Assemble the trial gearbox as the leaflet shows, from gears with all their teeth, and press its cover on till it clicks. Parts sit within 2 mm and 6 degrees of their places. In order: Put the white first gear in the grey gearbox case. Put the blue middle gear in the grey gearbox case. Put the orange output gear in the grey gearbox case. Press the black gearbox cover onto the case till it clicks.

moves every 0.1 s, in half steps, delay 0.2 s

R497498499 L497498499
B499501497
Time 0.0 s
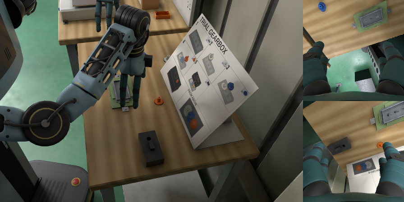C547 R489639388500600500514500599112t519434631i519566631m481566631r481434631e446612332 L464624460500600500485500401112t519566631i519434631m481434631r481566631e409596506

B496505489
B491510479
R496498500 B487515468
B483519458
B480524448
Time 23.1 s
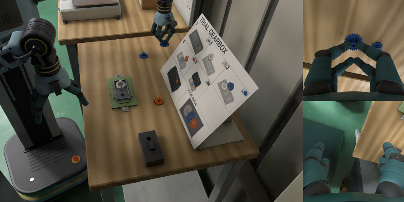C547 R439639368499600500585500552112t519434631i519566631m481566631r481434631e368612365 L517669500502600501413502451008t519512630i519488630m481495629r481507629e444625528

L426500383497570503500
L431500379497570503500
L431500379497568503500
L431500379499568503500e559494474
L429500380499566503500e563506464
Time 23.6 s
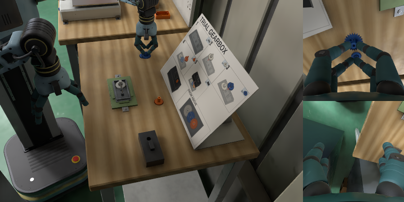C547 R439639368499600500585500552112t519434631i519566631m481566631r481434631e368612365 L497669476501600501400501505008t519512630i519488630m481495629r481507629e443623529

L430500382498562501500e572502454
L434504385496548502500
L439510393496532502500
L452520420
L467528451
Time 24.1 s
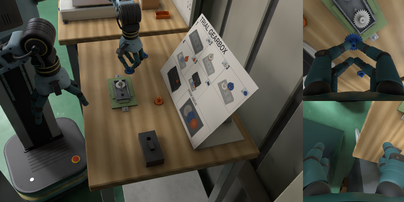C547 R439639368499600500585500552112t519434631i519566631m481566631r481434631e368612365 L483669450501600501413501549008t519512630i519488630m481495629r481507629e457622521

L482522477
L490512491498502501500
hold
hold
hold
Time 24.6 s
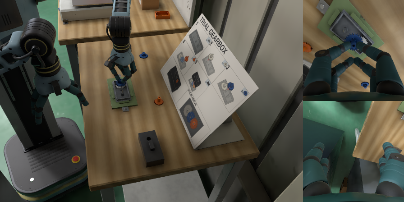C547 R439639368499600500585500552112t519434631i519566631m481566631r481434631e368612365 L477674439501600500417500555008t519512630i519488630m481495629r481507629e467618515

hold
hold
L498500501
L500500500
hold
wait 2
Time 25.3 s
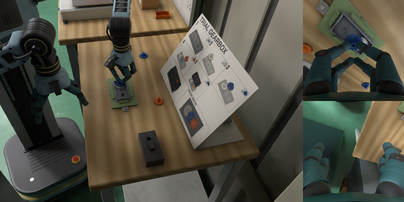C547 R439639368499600500585500552112t519434631i519566631m481566631r481434631e368612365 L477674439501600500417500556008t519512630i519488630m481495629r481507629e467618515

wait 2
L497502499
hold
L498504501
L498506501
L496510502
L496512502
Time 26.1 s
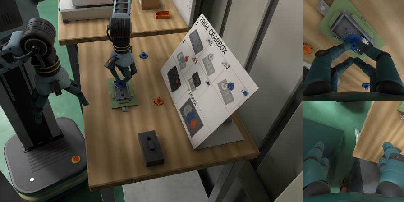C547 R439639368499600500585500552112t519434631i519566631m481566631r481434631e368612365 L477675439501600500417500556008t519512630i519488630m481495629r481507629e467617514

L496512502
L498512501
L498512501
L498512501
L498512501
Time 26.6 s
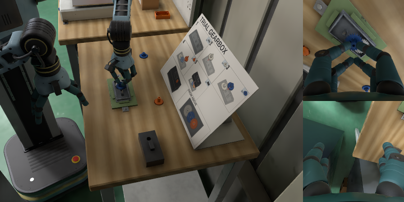C547 R439639368499600500585500552112t519434631i519566631m481566631r481434631e368612365 L477678439500600500417500556008t519512630i519488630m481495629r481507629e467617514

L498512501
L496510500
Li500508498m500504498
hold
L498500501
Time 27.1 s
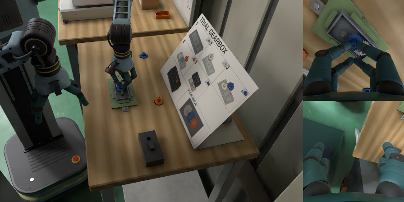C547 R439639368499600500585500552112t519434631i519566631m481566631r481434631e368612365 L477681439501600500417500556008t519512630i519488630m481495629r481507629e468617514

hold
hold
L498496501t500497499i500505498m500502499r500498499
Lt500499500i500501500m500501500r500499500
L496494500t500502500i500498500m500498500r500502500
